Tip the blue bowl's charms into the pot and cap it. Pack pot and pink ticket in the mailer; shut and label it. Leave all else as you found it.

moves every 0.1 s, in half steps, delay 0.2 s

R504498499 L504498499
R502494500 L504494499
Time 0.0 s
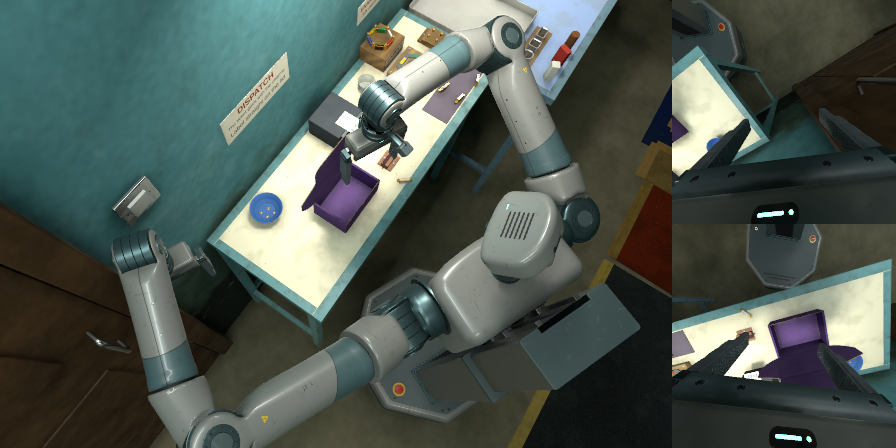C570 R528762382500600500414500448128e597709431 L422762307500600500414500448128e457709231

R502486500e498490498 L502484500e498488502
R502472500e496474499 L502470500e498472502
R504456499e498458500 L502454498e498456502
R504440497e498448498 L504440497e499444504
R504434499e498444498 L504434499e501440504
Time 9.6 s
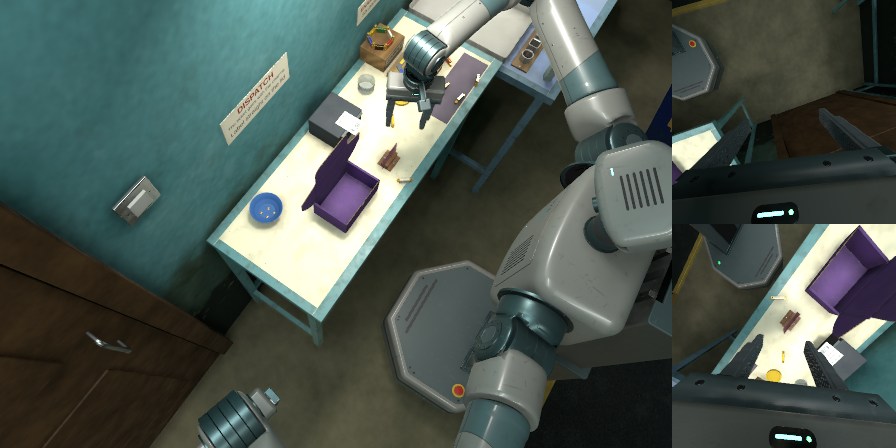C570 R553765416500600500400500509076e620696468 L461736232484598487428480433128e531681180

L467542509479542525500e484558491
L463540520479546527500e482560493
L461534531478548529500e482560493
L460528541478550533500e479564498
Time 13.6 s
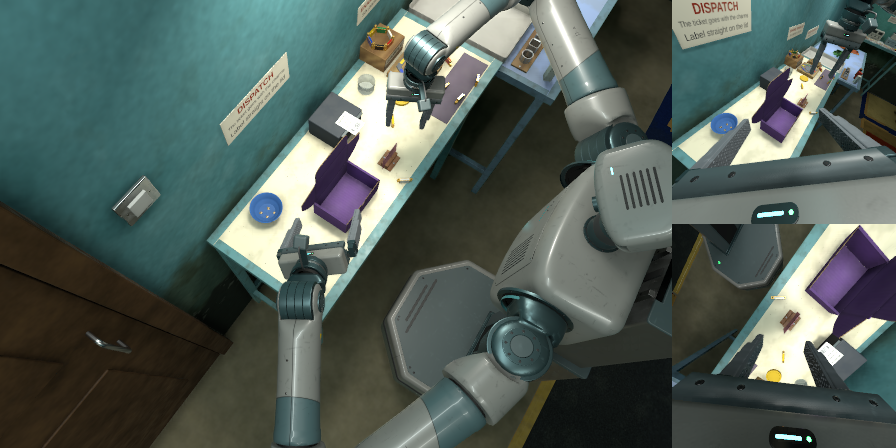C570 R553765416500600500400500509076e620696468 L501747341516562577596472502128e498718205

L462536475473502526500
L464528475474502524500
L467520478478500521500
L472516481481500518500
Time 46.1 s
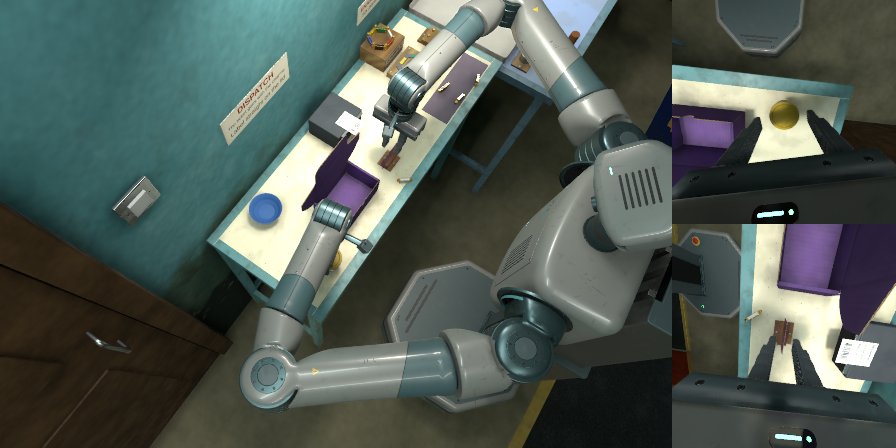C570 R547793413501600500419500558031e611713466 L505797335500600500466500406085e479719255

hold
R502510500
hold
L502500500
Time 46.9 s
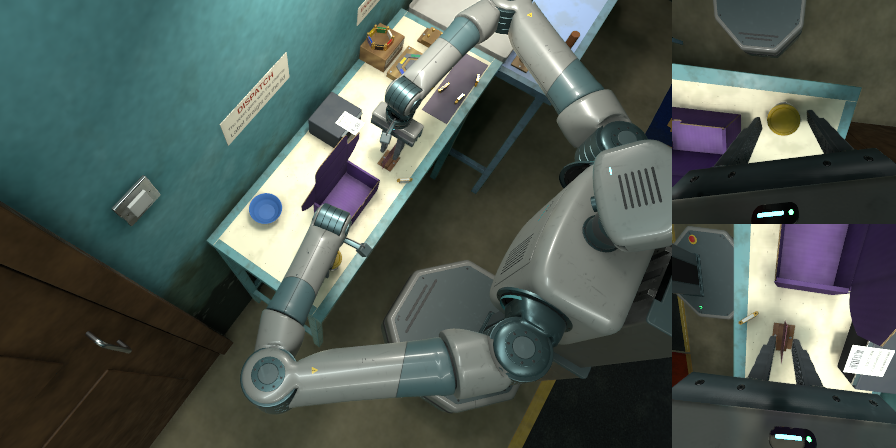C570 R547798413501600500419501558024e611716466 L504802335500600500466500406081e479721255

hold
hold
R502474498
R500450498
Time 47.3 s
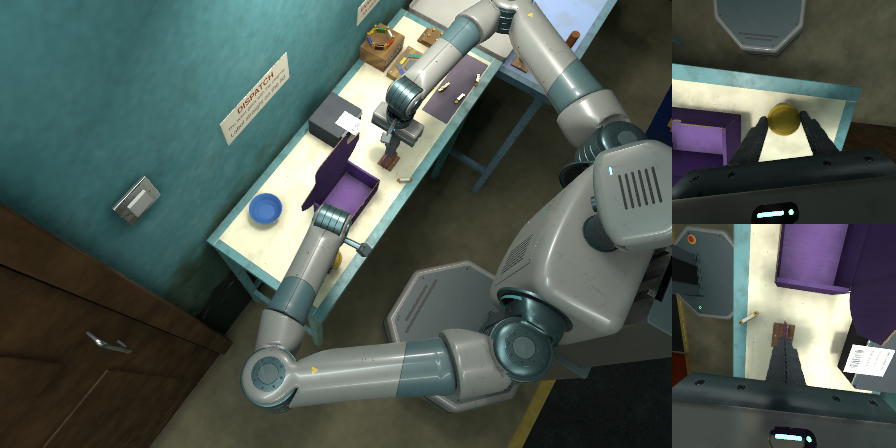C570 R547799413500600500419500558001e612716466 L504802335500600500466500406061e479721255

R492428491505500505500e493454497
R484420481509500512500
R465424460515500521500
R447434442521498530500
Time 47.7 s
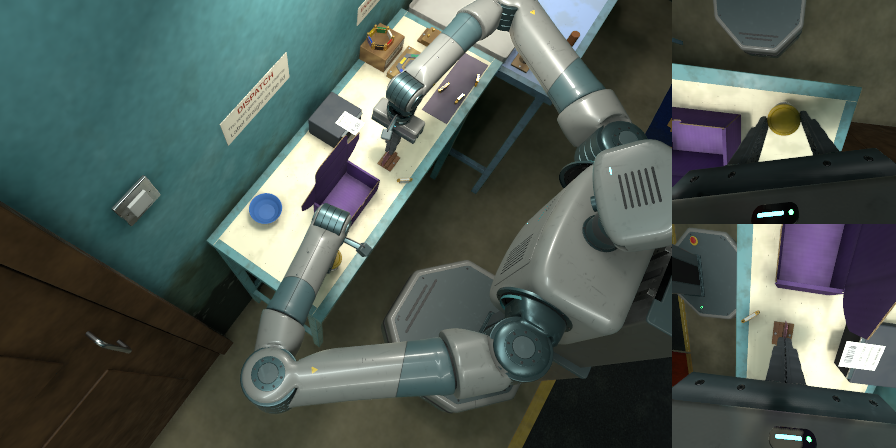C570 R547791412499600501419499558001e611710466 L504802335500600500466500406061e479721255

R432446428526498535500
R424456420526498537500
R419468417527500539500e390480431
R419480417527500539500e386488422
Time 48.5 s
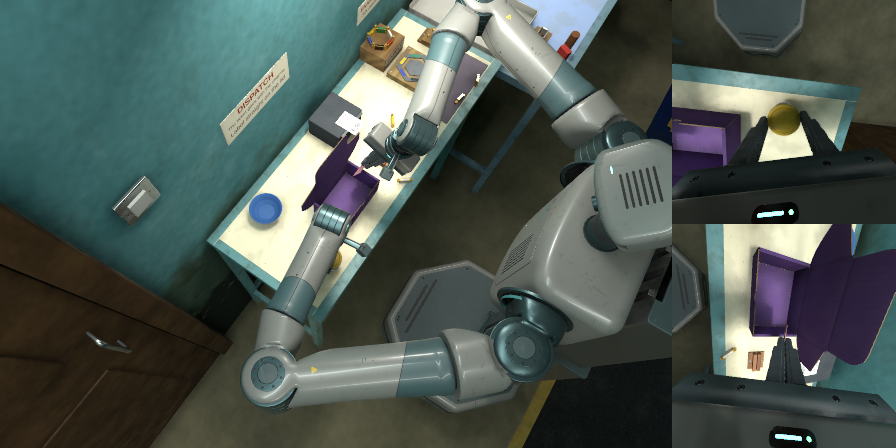C570 R524779391463589527428454551001e581703447 L504802335500600500466500406061e479720255

R469588488
R482588502
R491574508
R496558509
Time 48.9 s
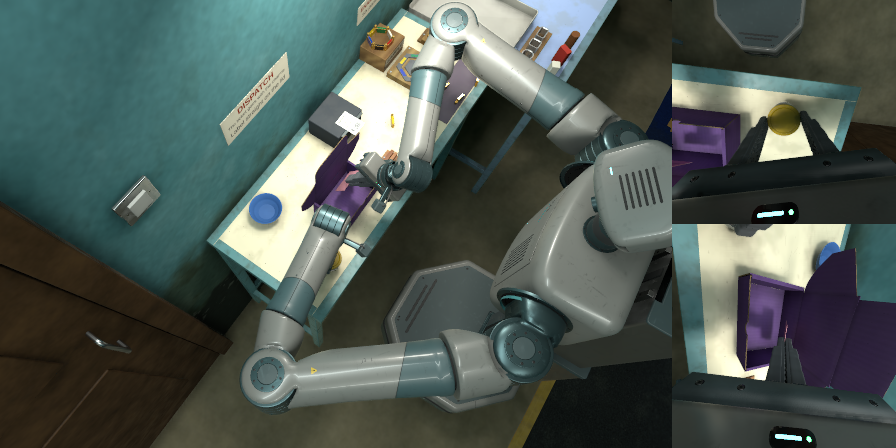C570 R516791386453581534433442546001e573714440 L504802335500600500466500406061e479720255

R499536506
R499516504498500502511
hold
hold
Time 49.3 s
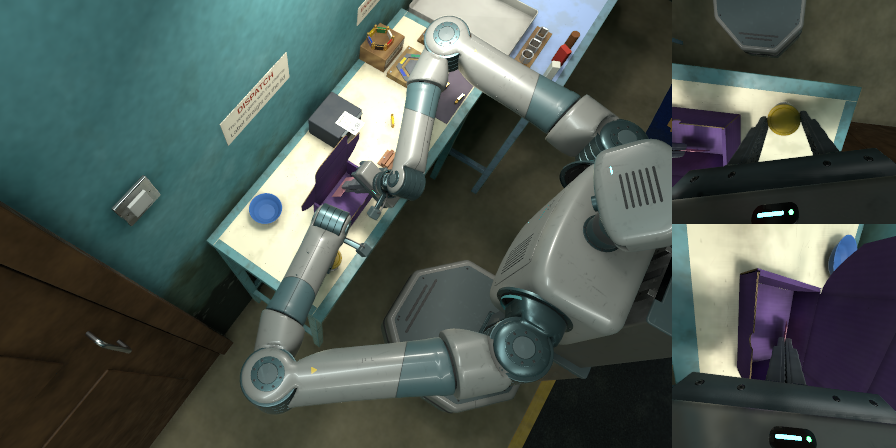C570 R515800387452581534433441546003e573720440 L504802335500600500466500406061e479720255

R504498499500500500500
hold
hold
R504496499
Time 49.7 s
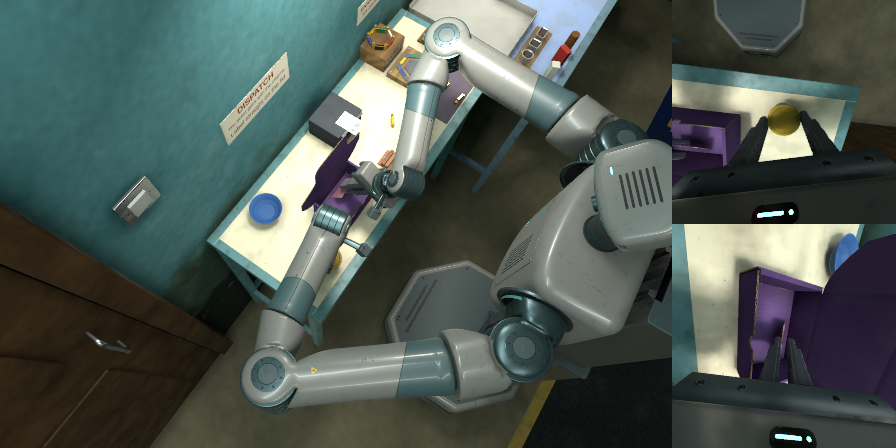C570 R515801387452581534434441547012e574721441 L504802335500600500466500406061e479720255

R513480493e498482500
R524458487498500498500 L502494502
R534436485488498492500 L502478502500502502500
R538424486479494486500 L503456505500504502500
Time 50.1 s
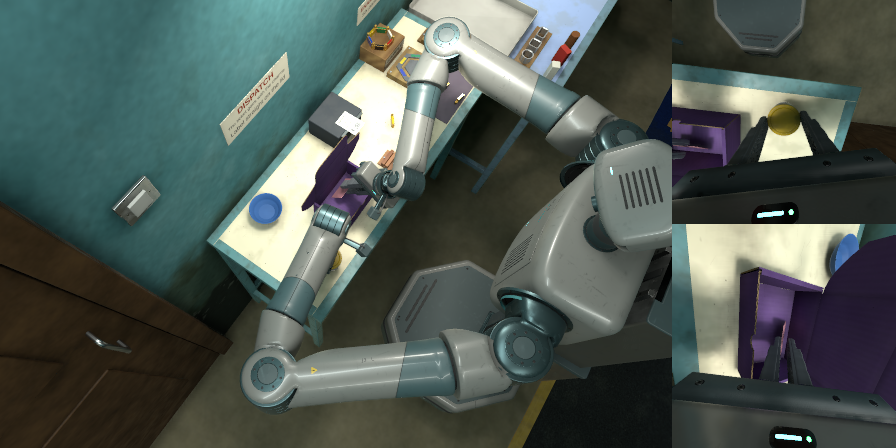C570 R516799386452581534434441546012e573718440 L504802335500600500466500406061e479721255

R540422498467492480500 L506434521500508500500
R541426510461490482500 L509420541498512500500
R543438528456488487500 L512418559498514500500
R544450544452488496500 L517422570498516500500e498452576
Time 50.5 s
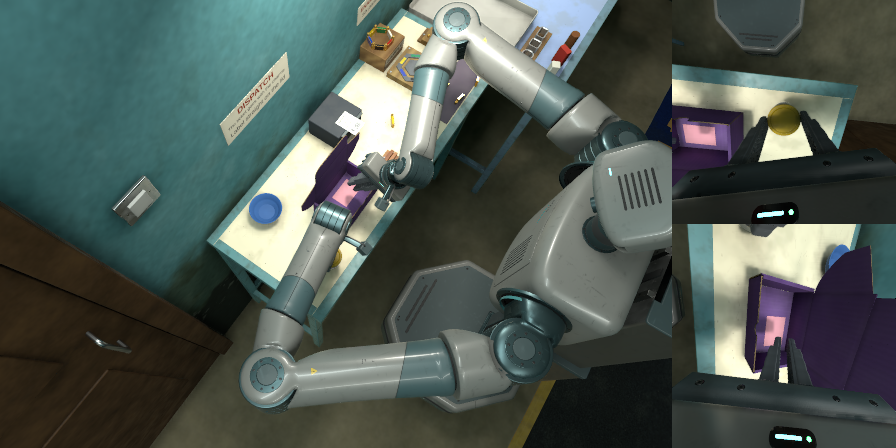C570 R521788385458588522428452551012e582710448 L504795336500600501463500407061e479716257

R547464558451488502500 L523434579500516500500e502456585
R548472565450488506500e689526593 L526444584500516500500
R549478569451488510500e696530577 L529460590500516500500
R548478572451488512500 L530472596500516500500
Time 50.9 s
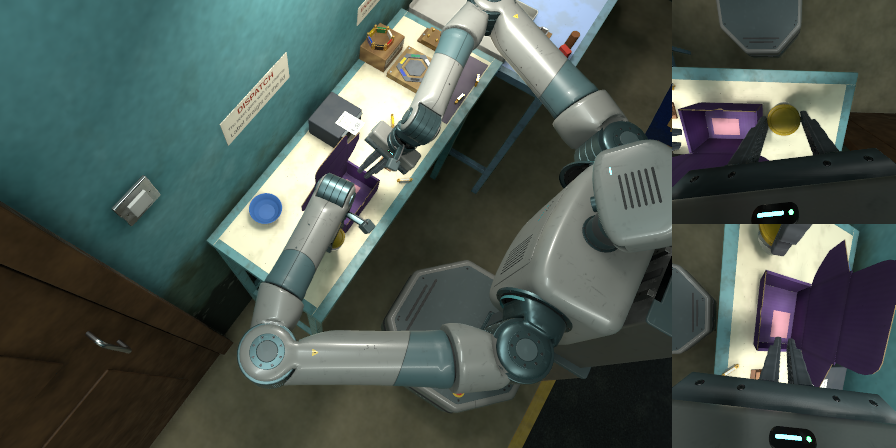C570 R527781390460592500424467555012e600709461 L506784346500600500456500410061e478710267

R548480574453488512500 L531488598502518500500
R546478572455488511500 L529498598502516500500
R537476562461490510500 L525504589502514500500
R530480547469492509500 L521506573502510502500
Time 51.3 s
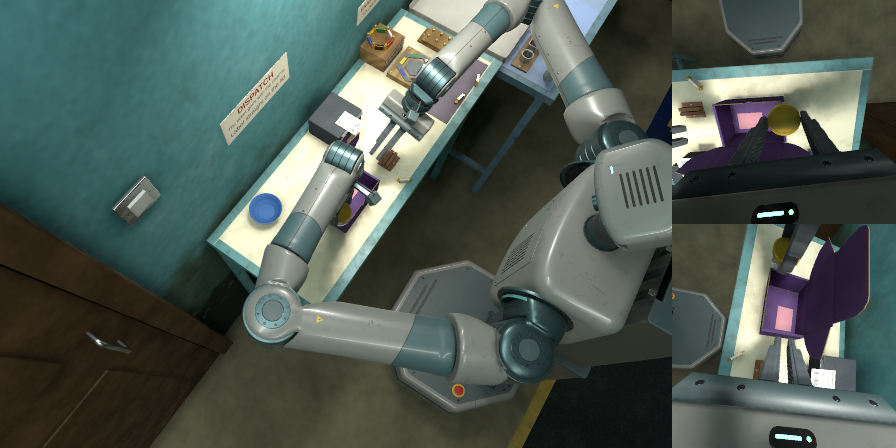C570 R536778403456585469421480557012e638716473 L511779363500600499447499415061e481707287

R518486527481496506500 L514504546502506502500
hold
hold
L500500498
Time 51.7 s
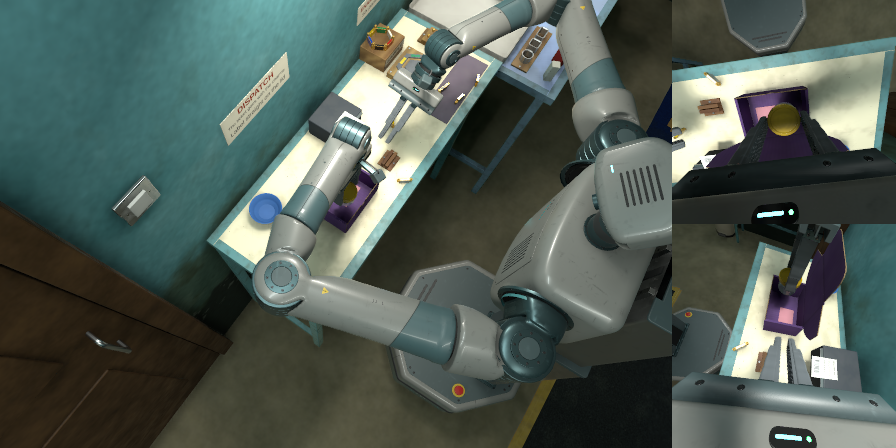C570 R541775411454577455419486557012e650718474 L514780374500600500443500418061e483707296

hold
hold
hold
hold
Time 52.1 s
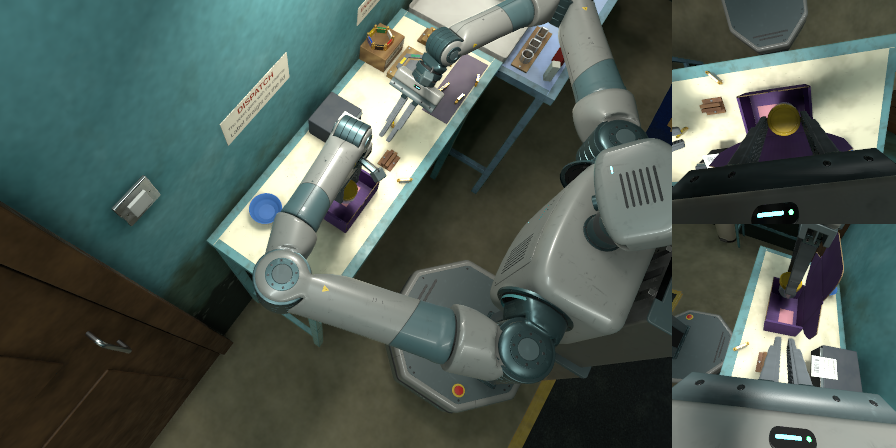C570 R541775411454576454419486557012e651719474 L515780375500600500443500418061e483708296

R501500496
hold
L499498496
R501498496
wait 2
R491500506493498504500 L501520496
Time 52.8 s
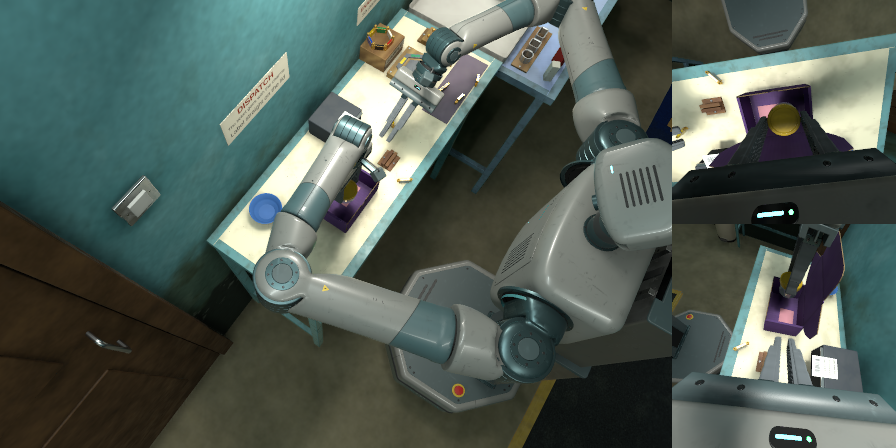C570 R541775411454576454419486557012e651719474 L514780375500600500443500418061e483708296

R481500516483498508533 L501546496500500498500
R468504531472498512500 L501572496
R458504542462498516500 L500582498
R451504549459498519500 L500580498
R447504550455498520500 L500570498500500500500
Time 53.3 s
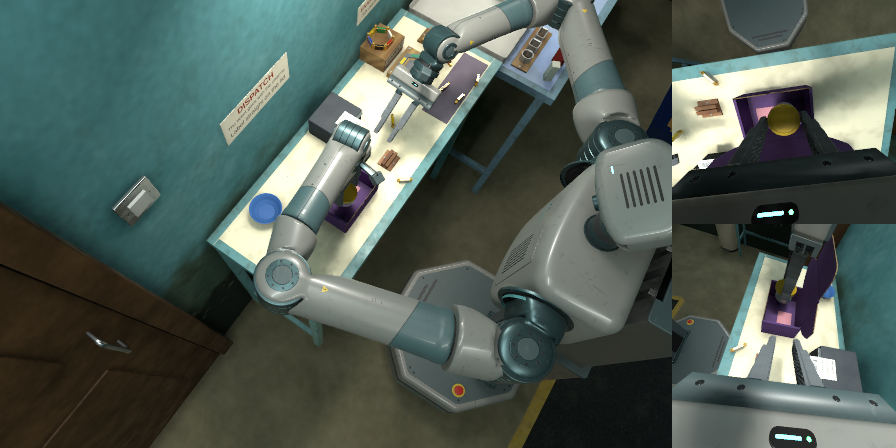C570 R539775413453571448419488557045e652722474 L514786375500600500443500418061e483712297

R442502547455498522500 L501554496
R439502541455498522500 L502538498
R434500528455498522500 L501522496
R431500512457498521500
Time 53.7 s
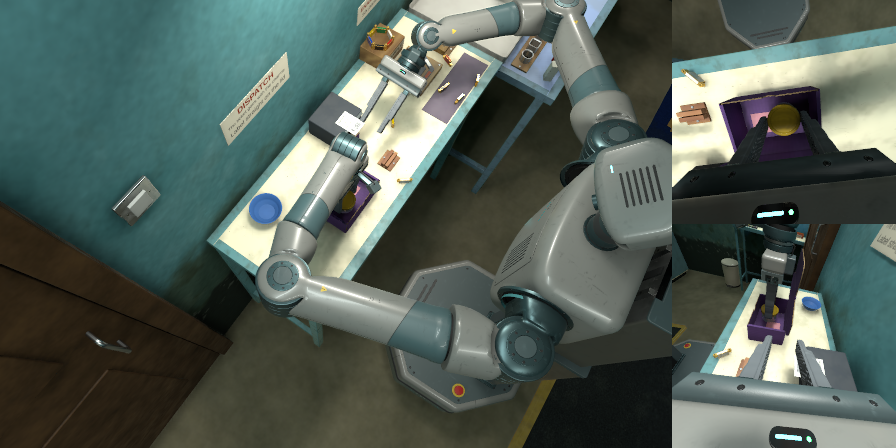C570 R529776423447548430419495558045e649737472 L514799375501600499443500418061e483720297

R436498485465498518500e433570473
R445498461474498512500e444550477
R456496446485500507500
R466496444
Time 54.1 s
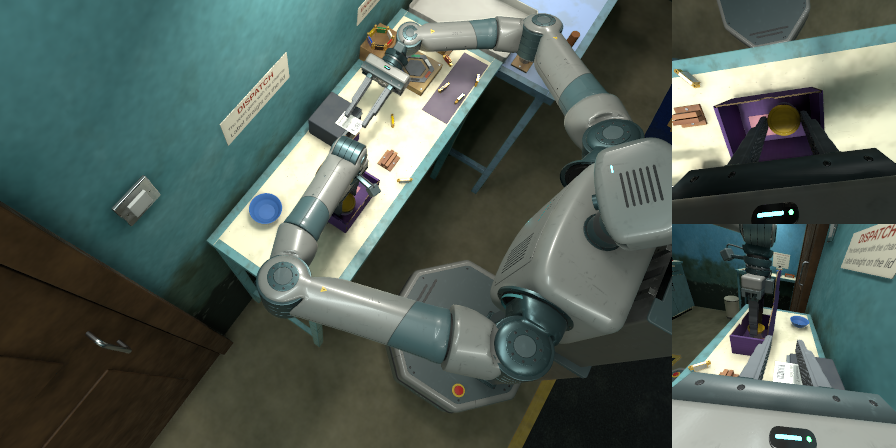C570 R520777425445528422418499557045e641747468 L514801375501600500442500418061e483721297

R477496460
R489498476
hold
hold
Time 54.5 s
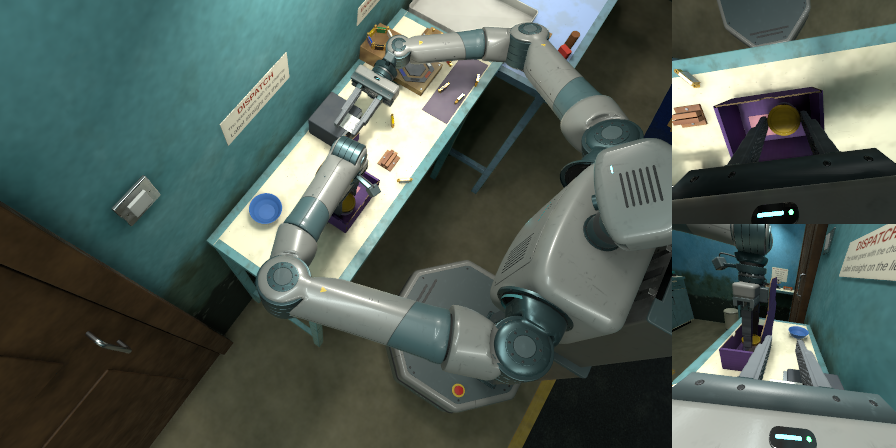C570 R513777417444521420418500557045e635751466 L514801375501600500442500418061e483721297

hold
hold
R513498485 L502506498
R525498472 L502512498
R532498457
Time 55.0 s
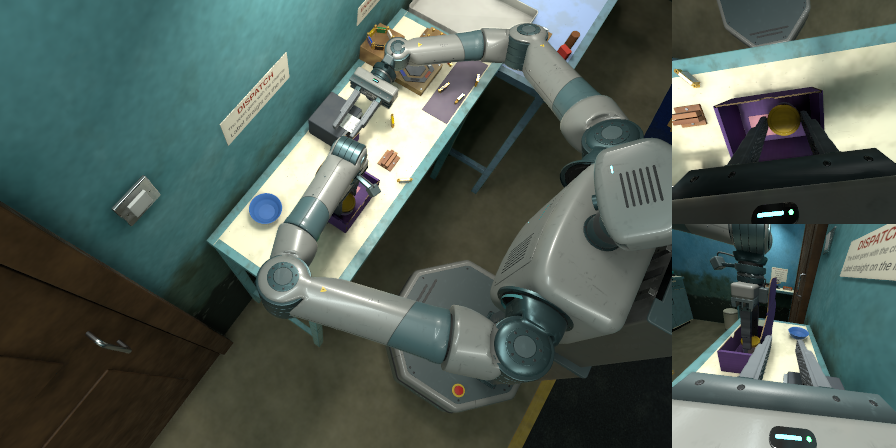C570 R513777416444521420418500557045e635751466 L514801375501600500442500418061e483721297

R528498449
R519498445
R508498441
R499498439 L501512496
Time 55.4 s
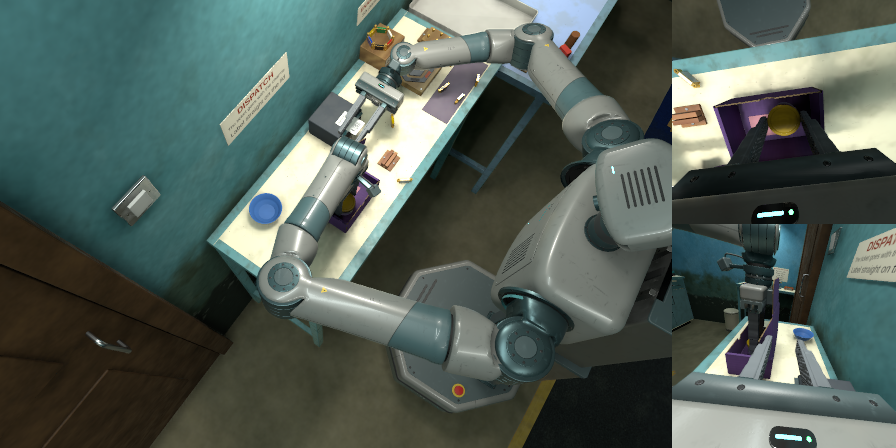C570 R517777410444521420418500558045e640751467 L514801375500600500443500418061e483721297

R494498440
R486496444
R481498449500500500493 L501512496498500498500
R473498459
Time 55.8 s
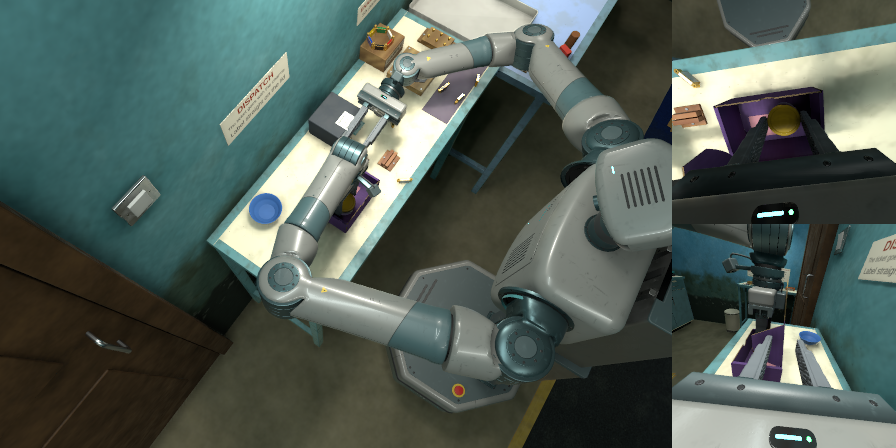C570 R517777401444521420418500558044e638752466 L514801375500600500442500418061e483721297

R469498468500500500487
R470498482e462498494
R474498491
R483498497
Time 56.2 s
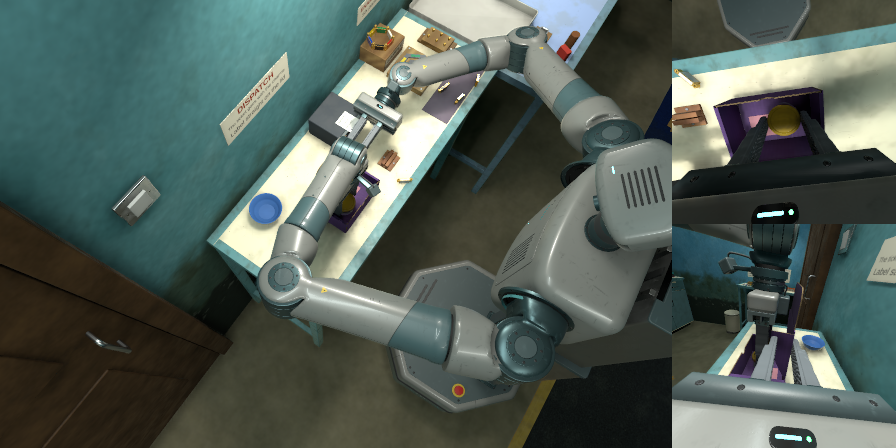C570 R513777395444521420418500557024e633753465 L514801375501600500442500418061e483721297

hold
hold
R498498498500500500490
hold
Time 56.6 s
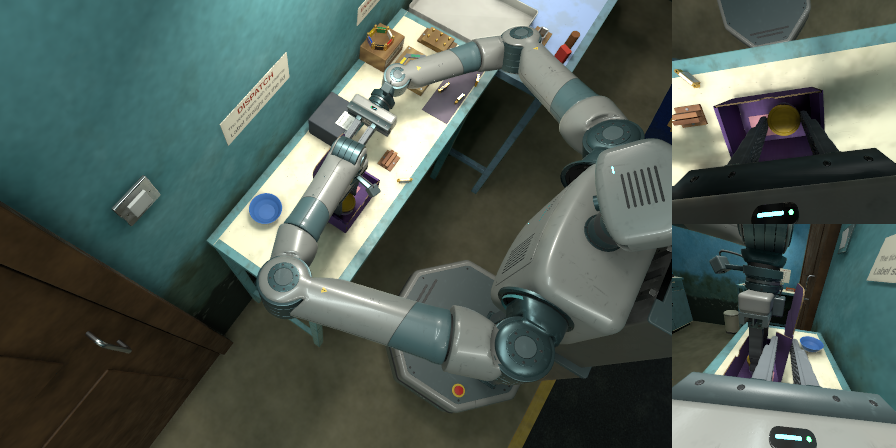C570 R510776394444521420418500557024e631752465 L514801375501600500442500418061e483721297

R497500496
hold
hold
hold
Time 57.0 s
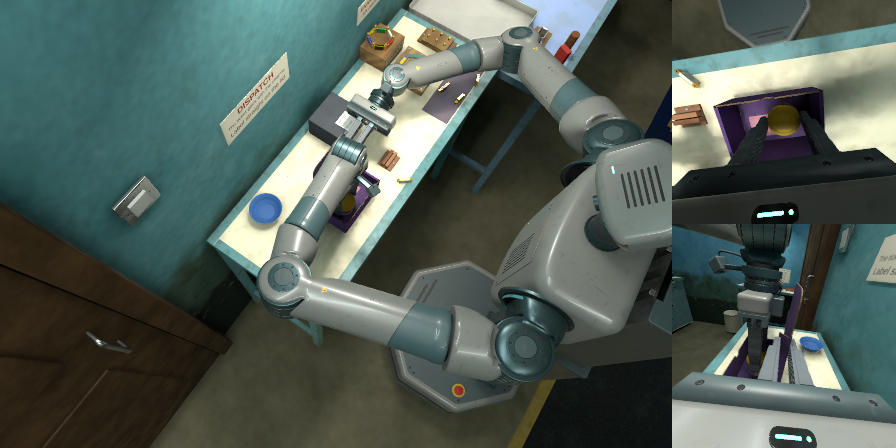C570 R510776394444521420418500557014e631752465 L514801375501600500442500418061e483721297

R499498496500500500493
R499498496500500500493 L501510496
R499498494 L501506496
L501502496
L501500496498500500513
L501498496
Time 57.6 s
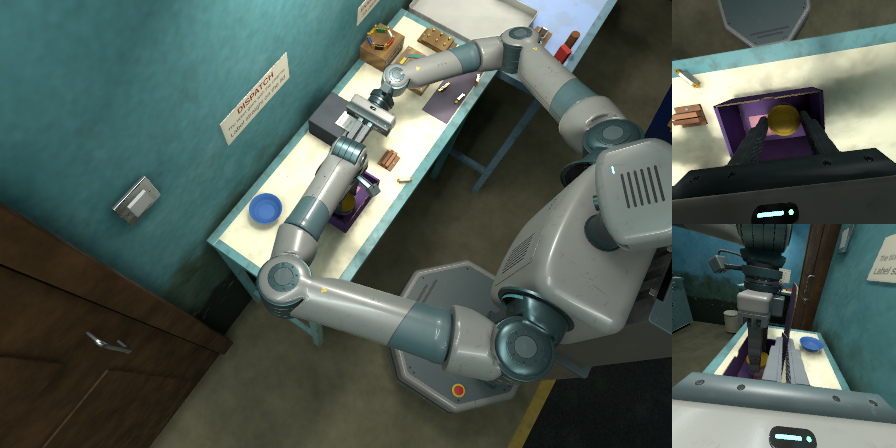C570 R510777394444520420418500557007e631752465 L514801375501600500442500418061e483721297

hold
L502492498
L502490498
L502470498
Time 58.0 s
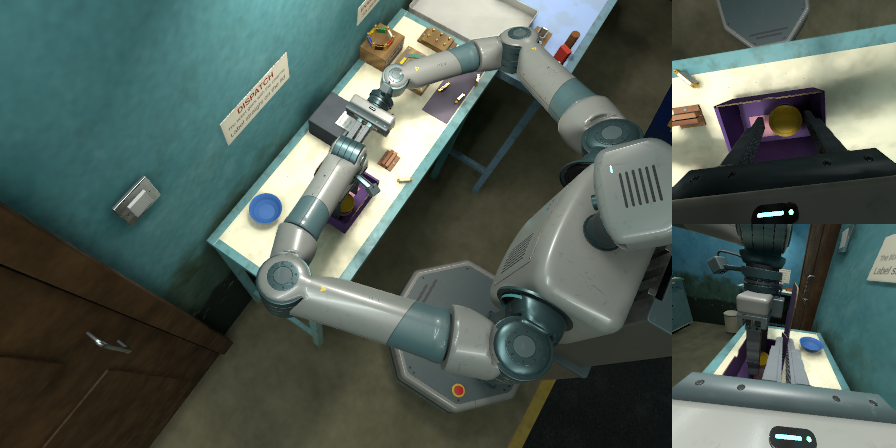C570 R510777394444520420418500557007e630752465 L514801375501600499442500418074e483721297

L500446498502500500500
L500416498505500497500
L499396494511500492460
L492382483519500486460
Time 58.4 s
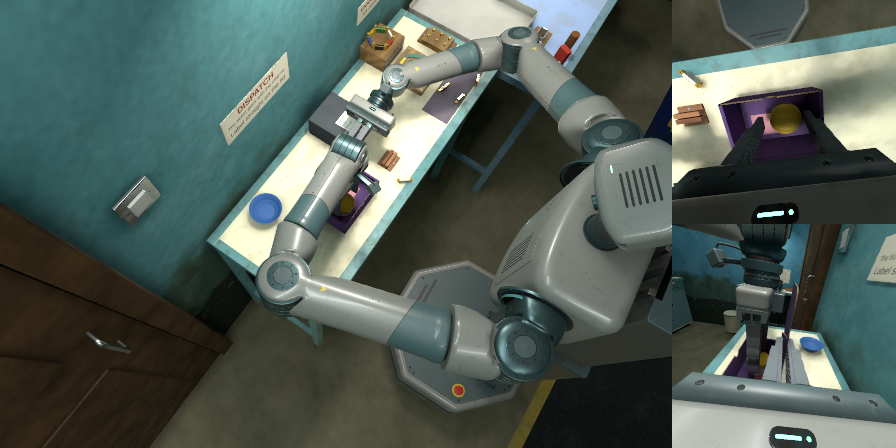C570 R510777394444520420418500557007e630752465 L514798375501600499442500418074e483719297

L480380472530500479460
L460390455536500476466e478482355
L438406446539500473500
L417426444539500471500
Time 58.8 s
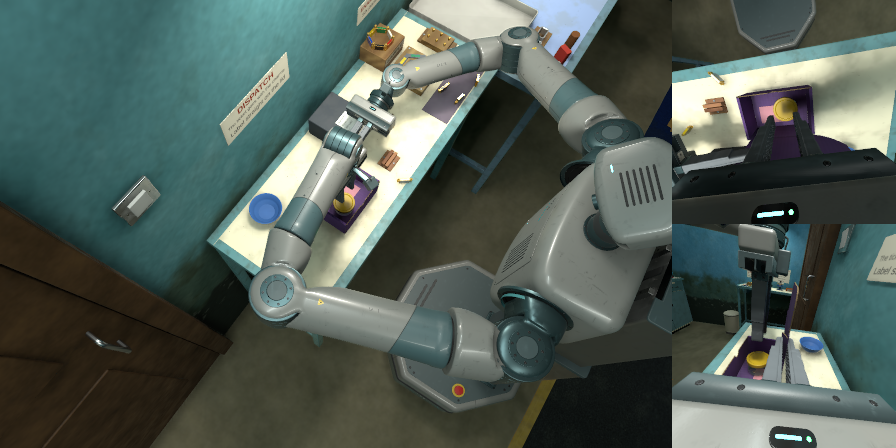C570 R510777394444520420418500557007e630752465 L513780374507599508443511419027e481712287

L400444450539500471500
L388466464539500471500
L384490481539500473500
L403528504539500473500e511574445
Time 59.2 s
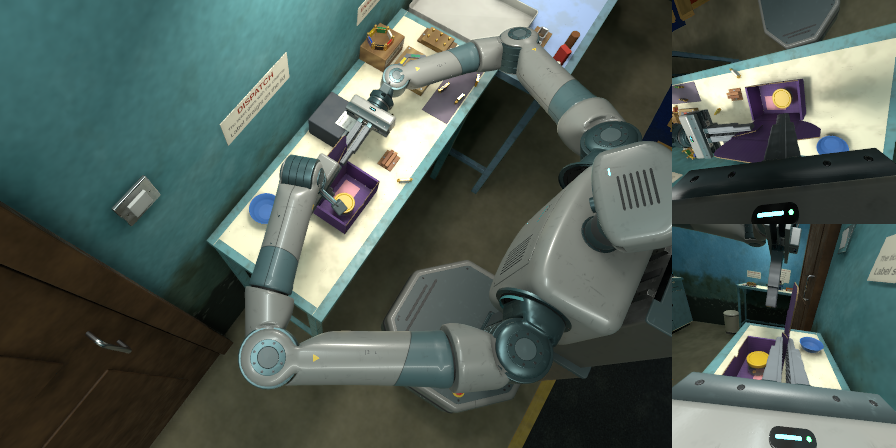C570 R510776394444521420418500557007e630753465 L501767365522593529446537424000e479714262

L431560523540498475500e512586469
L467574527534498478500e513584483
L493568524525498484500
L505544515517498492500
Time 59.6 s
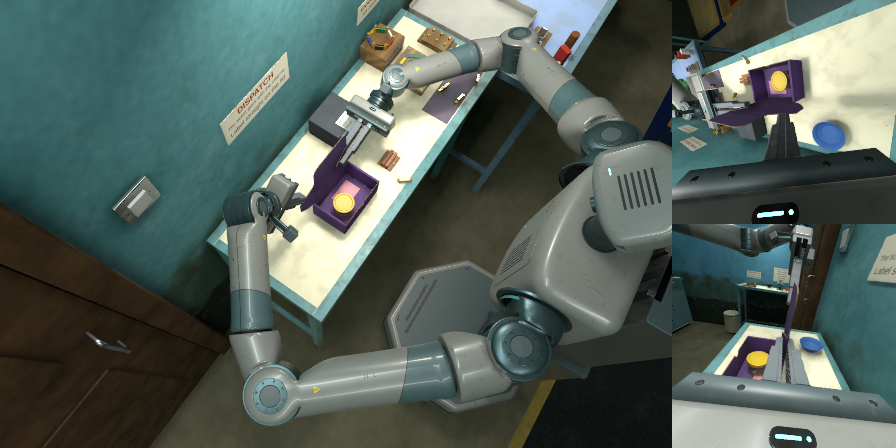C570 R510776394444521420418500557007e631752465 L484770365537578550455563436000e481728249

hold
hold
L504500499500500500500
hold
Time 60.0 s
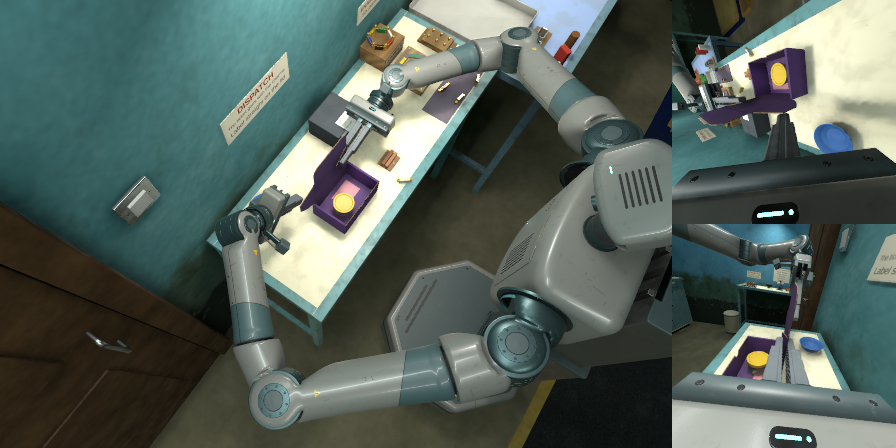C570 R510777394444520420418500557007e631752465 L484778368541571557459570442000e482734248

hold
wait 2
R502498500 L504498501
hold
hold
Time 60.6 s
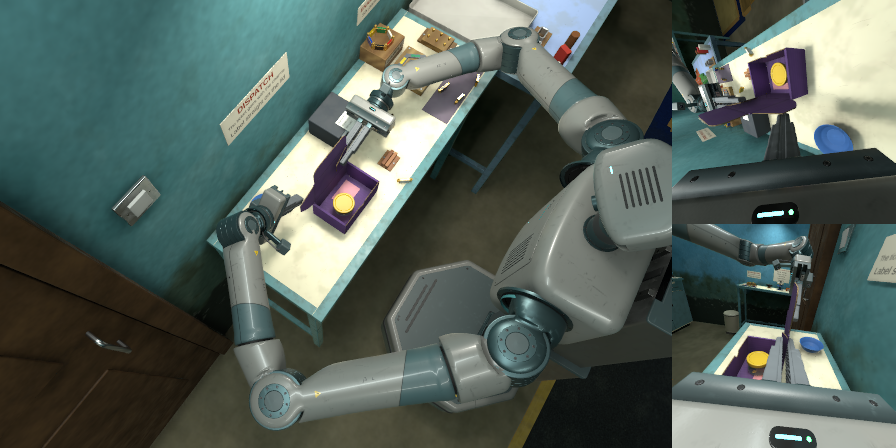C570 R510777394444520420418500557007e630752465 L484778368541571557459570442000e482734248

hold
hold
L513498483
L524498468502500500500
L539498463
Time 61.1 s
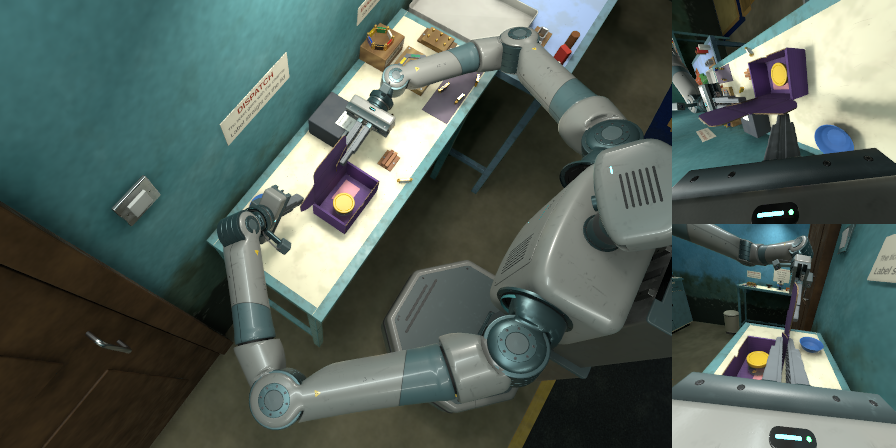C570 R510777394444520420418500557007e630752465 L485778368541571557459570442000e482734248

L553498469
L560498485
L563498499
L558498514
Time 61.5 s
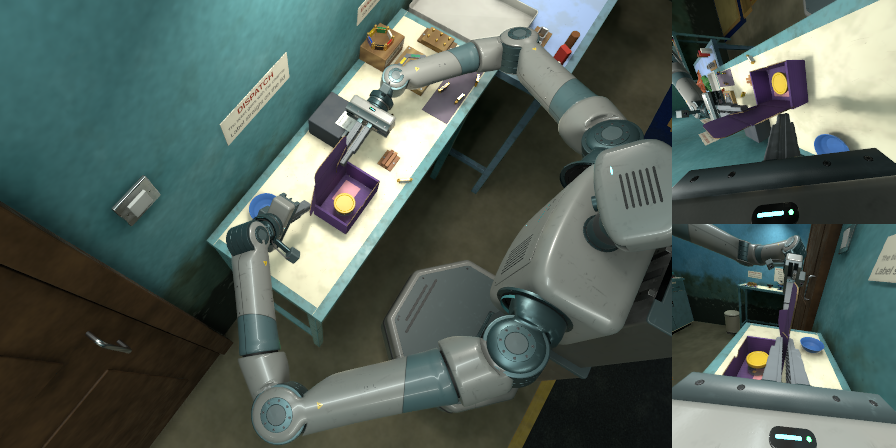C570 R510777393445521419418500557007e630752465 L490778363541571558459571442000e483734242

R502498502502502502500 L552500524
R505498497506502509500 L539500518
R511498494512502516500 L528504506
R516500488518502527500 L522508495
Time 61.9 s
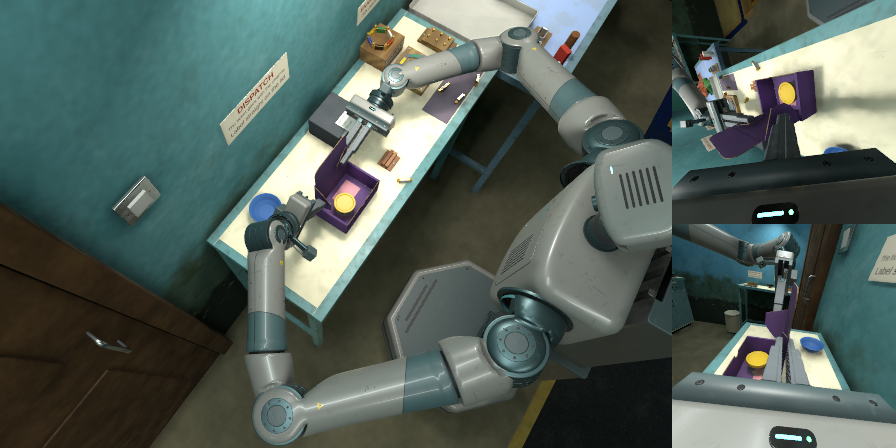C570 R510776394445521419418500557007e630752465 L499778365541571558459571442000e483734241

R519502486523502534500 L520512490
R523504483527502539500 L520516488
R523506483529500541500 L519520486e504506489
R523508483529500541500 L518524488e503504493
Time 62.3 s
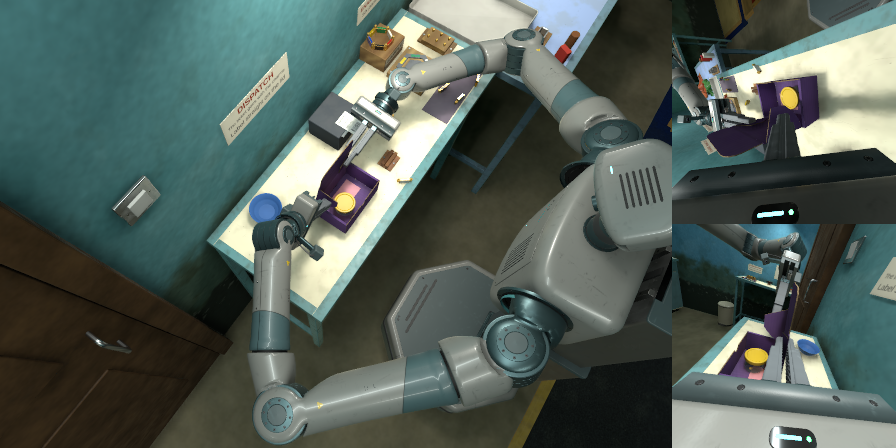C570 R512777392441520422419482556007e634754465 L502779365541571558459571442000e483735241

R521510483529500541500 L516524488
R521512483529500541500 L516524490
R521514483529500539500 L514524491
R519514486526500537500 L513524493
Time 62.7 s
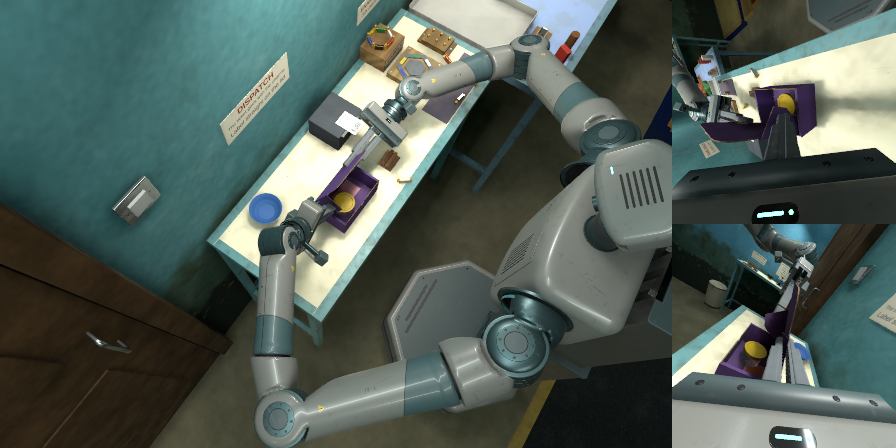C570 R516779390436518426428452550007e641759463 L505784363541570558459571442000e484736239

R516514487523500532500 L509518492
R510510490515500521500 L496496480
L485466468
L486424472
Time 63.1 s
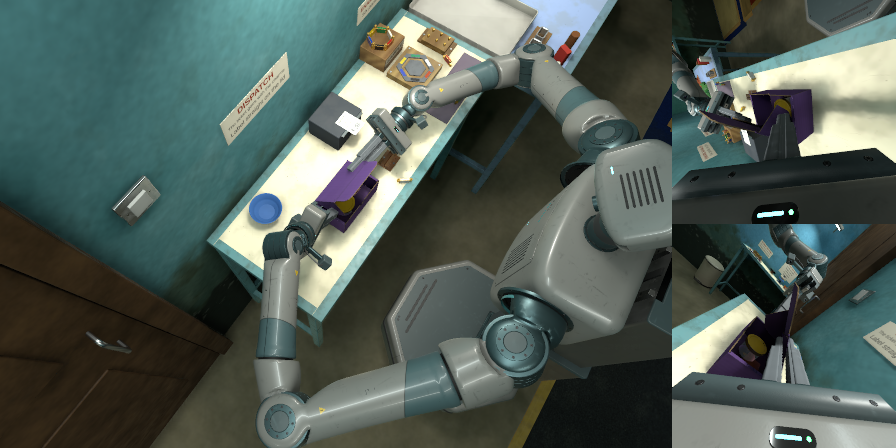C570 R518781388432516428438435544007e645764462 L507787362541570558459571442000e485738238

R502500498502498502500 L499392484
L517378505
L532378524e482446532
R502498500500500500500 L547414547e479458556
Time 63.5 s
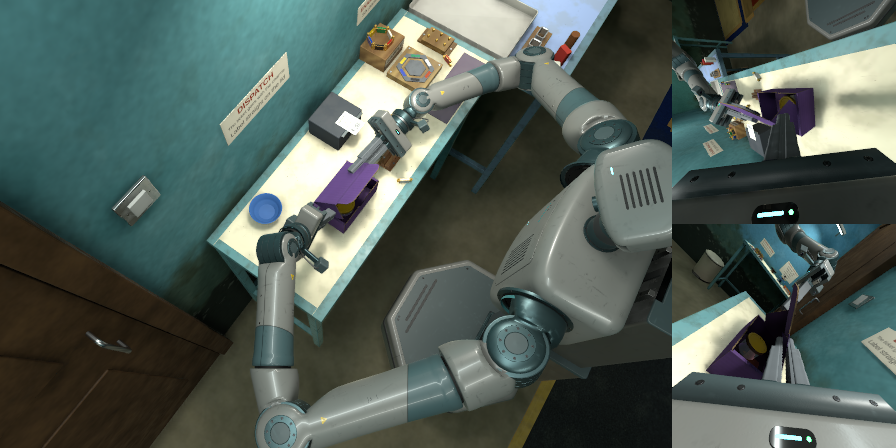C570 R519781387432516428440432542007e646765461 L505775358541570558459571443000e485734234

L557456558
L558498543
L554522515
L547536490
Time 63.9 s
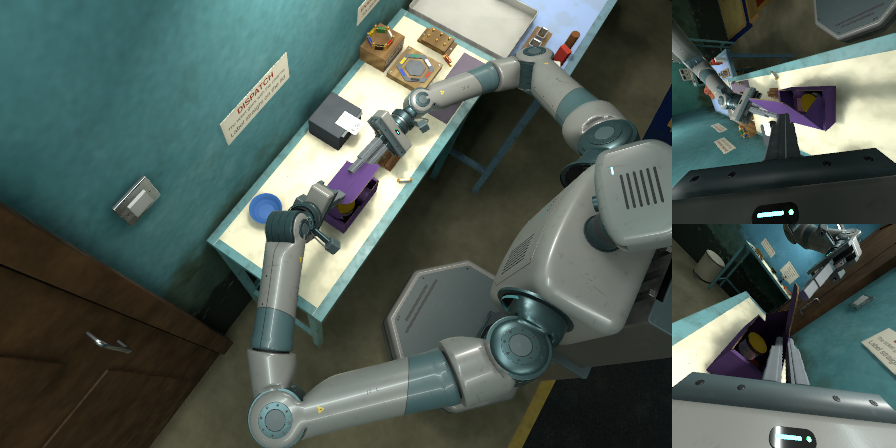C570 R519781387432516428440432542007e645765461 L513763366541571558459571442000e482726243

L542542477
L537548474
R500498500 L534554477
L521558485
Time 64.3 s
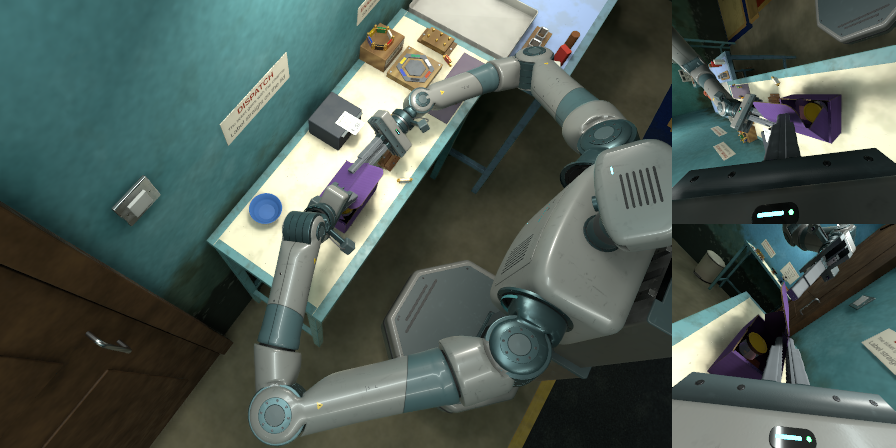C570 R519781387433516428440432541008e645766461 L519769364541570558459571443000e483730241

R500498502 L505558497
L487550507
R502494502498502502500 L479542515
R505500497504502509500 L480532512
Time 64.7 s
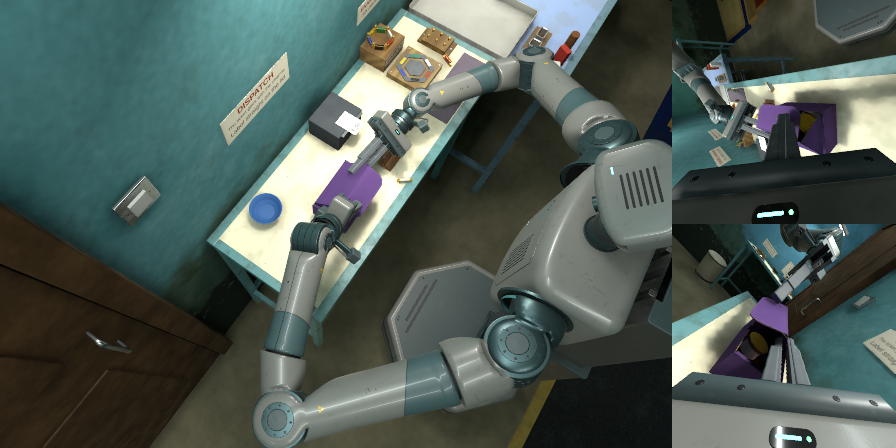C570 R519782387433516428440431541008e645765461 L521777363541570558459571443000e484733239

R509506494512500520500 L493526506
R512514489518500529500 L502528500e501508504
R514518489524500536500 L507530494
R514518489523500534500e521546471 L507530494
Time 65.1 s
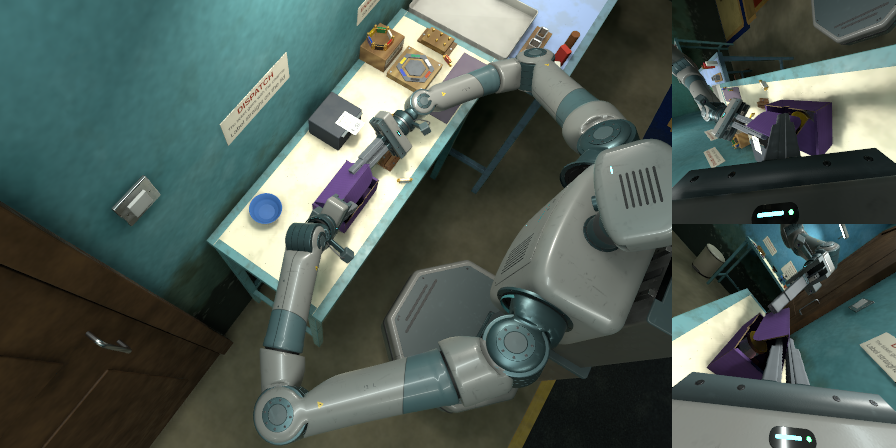C570 R519782387431515429444426538007e647767460 L519782365541570558459571443000e484737241

R512516489521500530500e517540474 L507522494
L513500493
R505506495506498511500 L518472490
L514444497
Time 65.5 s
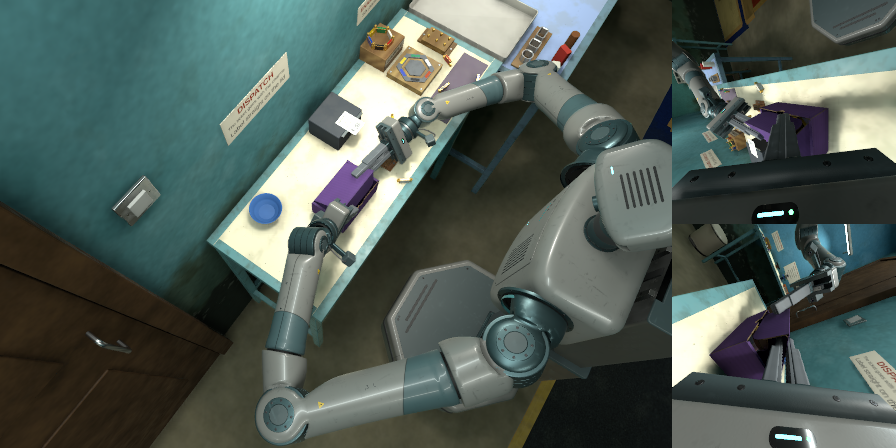C570 R521785386429511431459413528007e651773456 L520787364541570558459571443000e484738240

L506428509
L497436533
L489458553
L485484566
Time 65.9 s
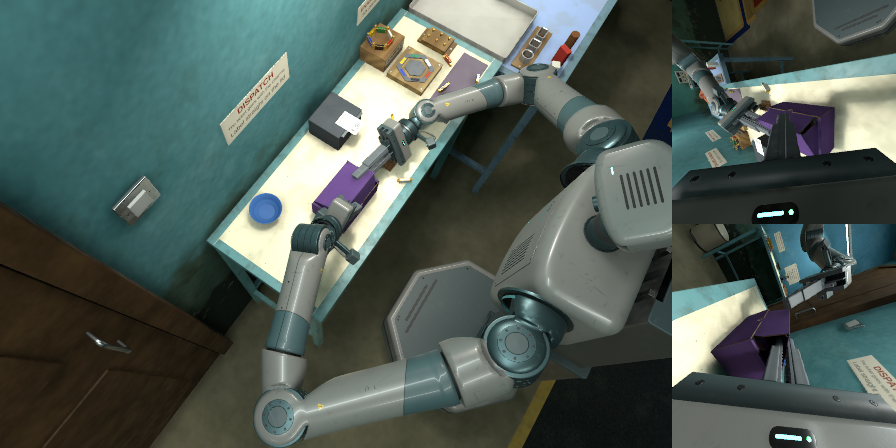C570 R521786385429510431462412527007e651776455 L521778365541571558459571442000e483734242

L485504566
L488520550
L492528530
L497524513
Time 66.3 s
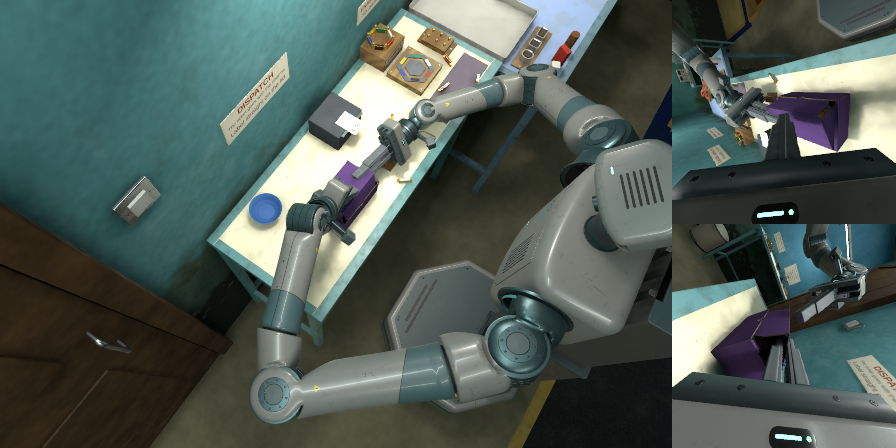C570 R521786385429510430462412527007e651776455 L519777375541571558459571442000e481735252

Le499500506
hold
hold
hold
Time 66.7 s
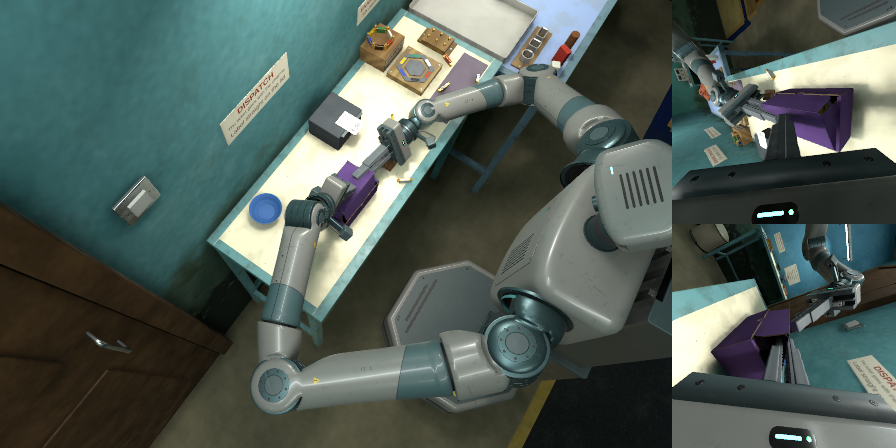C570 R521786386429510430462412527007e651776455 L518780377541571558459571442000e481736253

hold
R502498500500500500514
hold
hold
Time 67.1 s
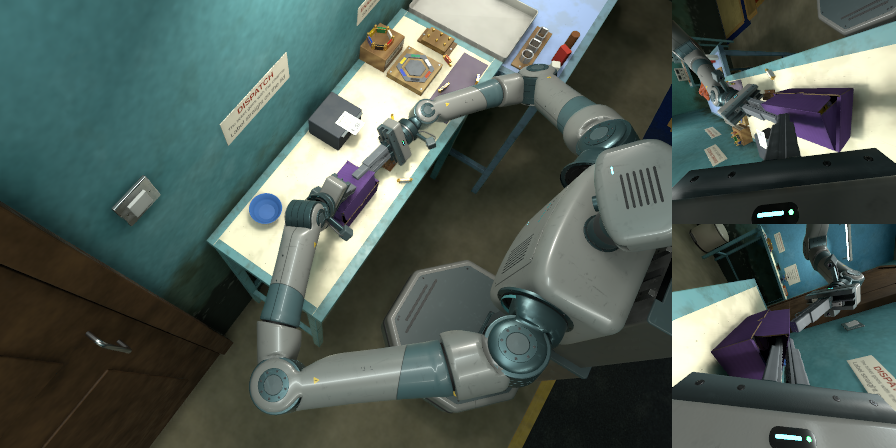C570 R521786386429510430461412527021e651776455 L518780377541570558459571442000e481735253

hold
R502498498507496494508
R505500495518490488500
R509502496527482482507
R512502499532478477500
